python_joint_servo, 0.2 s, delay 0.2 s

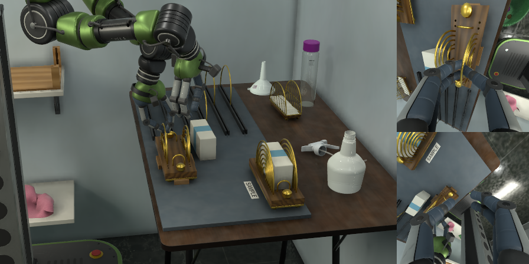R joints 36 -5 107 40 -97 100, 404 -374 263, 0 0 -100, -64 -77 0, 28, tips 0 -23 145, 12 22 146, -12 22 146. L joints -55 19 55 17 -86 54, 364 -176 128, 34 1 -94, -94 -3 -34, 0, tips 0 5 145, 12 -5 146, -12 -6 146. Torso joints 840. Base. Camera 180 -1815 888, 15 89 -43, 99 -17 1
right.servo_j([0.637, -0.094, 1.870, 0.698, -1.689, 1.745])
right.gripper.move(0.028)
right.move_thumb(0.000, -0.023, 0.145)
right.move_index(0.012, 0.022, 0.146)
right.move_middle(-0.012, 0.022, 0.146)
left.servo_j([-0.968, 0.340, 0.959, 0.292, -1.494, 0.945])
left.gripper.move(0.000)
left.move_thumb(0.000, 0.005, 0.145)
left.move_index(0.012, -0.005, 0.146)
left.move_middle(-0.012, -0.006, 0.146)
torso.move(0.840)
base.move(0.000, 0.000, 0.000)

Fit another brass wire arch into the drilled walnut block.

right.move_thumb(0.000, -0.024, 0.145)
right.move_middle(-0.012, 0.023, 0.146)
left.gripper.move(0.021)
left.move_thumb(0.000, 0.020, 0.146)
left.move_index(0.012, -0.019, 0.147)
left.move_middle(-0.012, -0.019, 0.147)
